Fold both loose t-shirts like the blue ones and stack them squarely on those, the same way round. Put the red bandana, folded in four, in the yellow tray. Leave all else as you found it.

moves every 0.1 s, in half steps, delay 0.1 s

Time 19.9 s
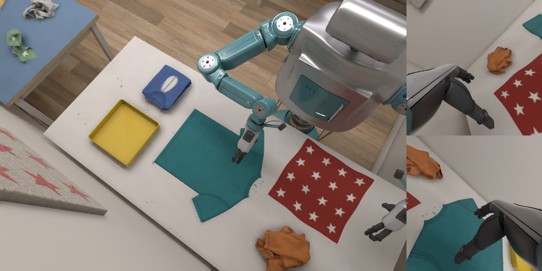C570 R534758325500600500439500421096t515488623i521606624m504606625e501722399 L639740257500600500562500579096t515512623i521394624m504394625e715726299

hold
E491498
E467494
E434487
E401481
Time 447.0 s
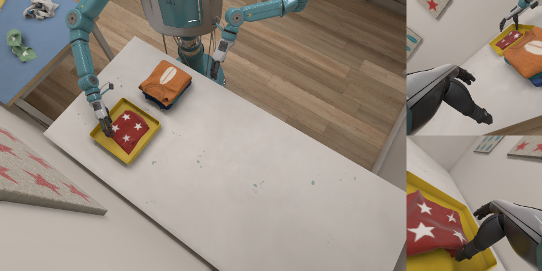C570 R381785364515589456529454416094t515492624i522601626m504601625e353730471 L508752419494599488540514591089t515506624i522401626m504401625e591707471

R500502492510500502500
R502506492512500504500
R504506490510500504500
R504508488510500504500
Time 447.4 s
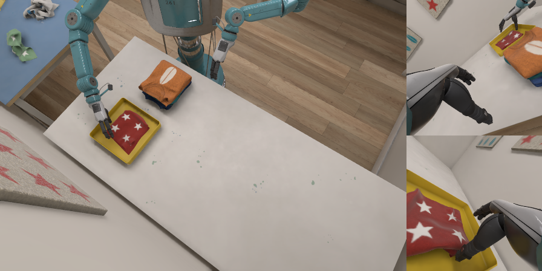C570 R381786362513592463530461413094t515492624i522601626m504601625e355728467 L508752419494599488540514591089t515506624i522401626m504401625e591707471

R504510490510500504500
R504512490508500504500
R504516494
R506514494
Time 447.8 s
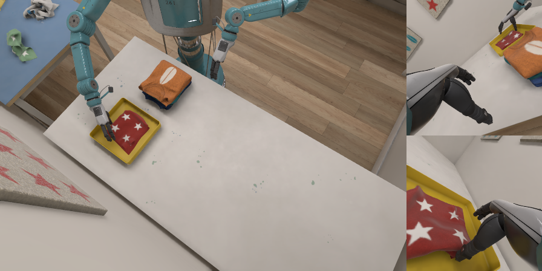C570 R381789360511594469531467411094t515492624i522601626m504601625e358729463 L508752419494599488540514591089t515506624i522401626m504401625e591707471

R502510496
R500506496
R498504496
R496500494
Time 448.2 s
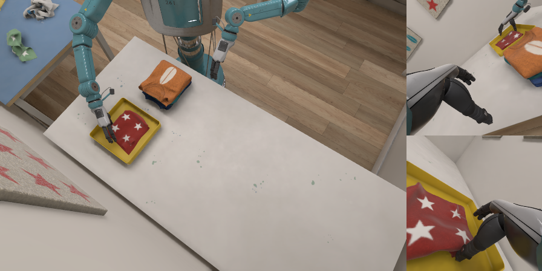C570 R382790360511594469531467411094t515492624i522601626m504601625e360730463 L508752419494599488540514591089t515506624i522401626m504401625e591707471

R492500492
R492500490
R492502492502500500500
R492498490
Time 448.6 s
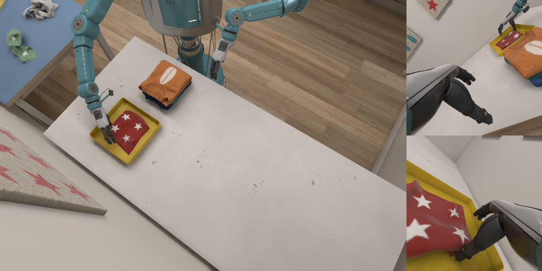C570 R380791358511594469531467411094t515492624i522601626m504601625e362731461 L508752419494599488540514591089t515506624i522401626m504401625e591707471

R492498490
R496500492
R496500494
hold
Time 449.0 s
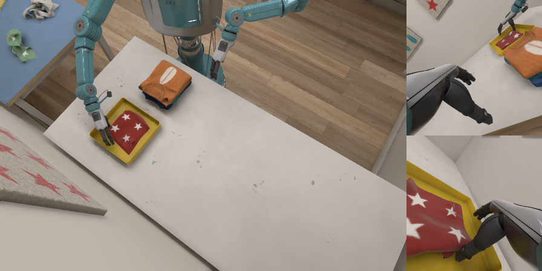C570 R379790356511595470531468411094t515492624i522601626m504601625e364731460 L508752419494599488540514591089t515506624i522401626m504401625e591707471

hold
hold
R494494504500504498500
R488486508502510496500
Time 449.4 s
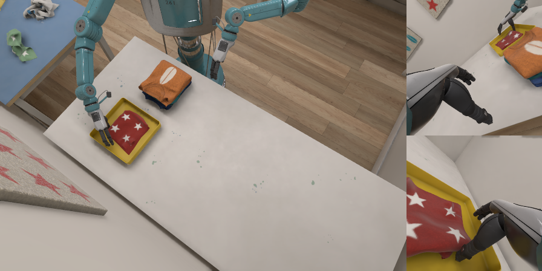C570 R379790356511595470531468411094t515492624i522601626m504601625e363731460 L508752419494599488540514591089t515506624i522401626m504401625e591707471

R482480512502514494500
R482480514504518490500
R482482514506522486500
R482486516508524482500e470472513
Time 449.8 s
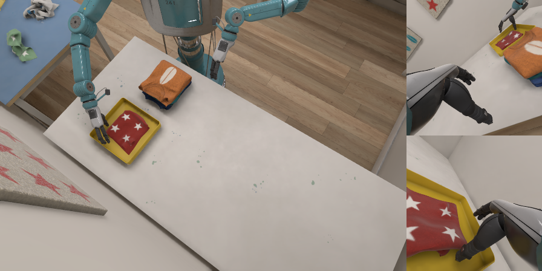C570 R375786359513595470519468407094t515492624i522601626m504601625e356726463 L508752419494599488540514591089t515506624i522401626m504401625e591707471

R484488516508526482500e474474513
R486490516508526482500e478484515
R490490516508526482500e482494518
R490492516508526480500e484502520
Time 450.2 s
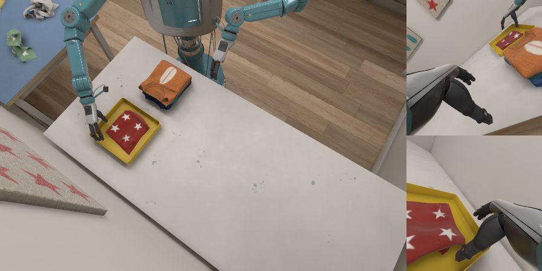C570 R372784362519594472497472404094t515492624i522601626m504601625e352722467 L508752419494599488540514591089t515506624i522401626m504401625e591707471

R492494518508526480500e484504520
R492494518508526482500
R496494518508526484500
R498494518508526482500
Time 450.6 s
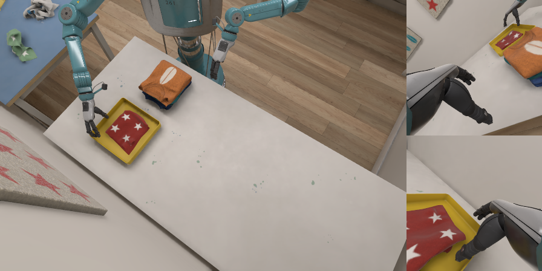C570 R371782366527592473476479405094t515492624i522601626m504601625e349723471 L508752419494599488540514591089t515506624i522401626m504401625e591707471

R500498518506526482500
R500498518506526482500
R502498518508526482500
R506498520508526482500
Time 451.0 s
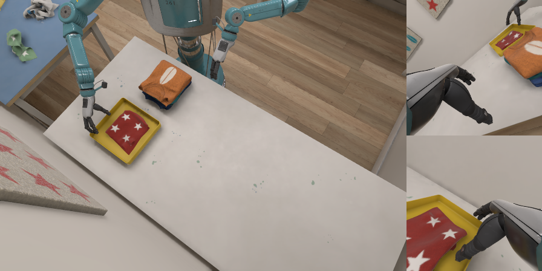C570 R371781370534590471456488411094t515492624i522601626m504601625e347725474 L508752419494599488540514591089t515506624i522401626m504401625e591707471

R508500518508522486500
R508500514506518488500
R506500510504514490500
R504500508502510492500
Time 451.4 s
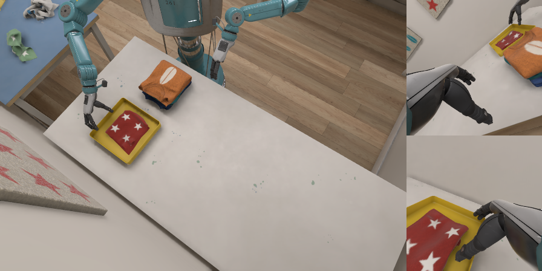C570 R373781373538587470442498419094t515492624i522601626m504601625e346726476 L508752419494599488540514591089t515506624i522401626m504401625e591707471

R502500504502506496500
hold
hold
hold
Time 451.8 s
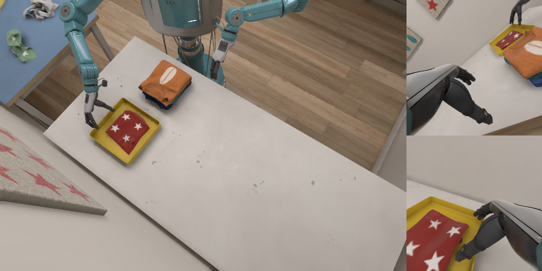C570 R373781374539587469439500421094t515492624i522601626m504601625e346727476 L508752419494599488540514591089t515506624i522401626m504401625e591707471

hold
Ri498501500m500494500
Rt501498500i497502499m500472494
Rt500497499i495503498m501449472
Rt500496499i495503499m502452457
Ri498505498m500473462
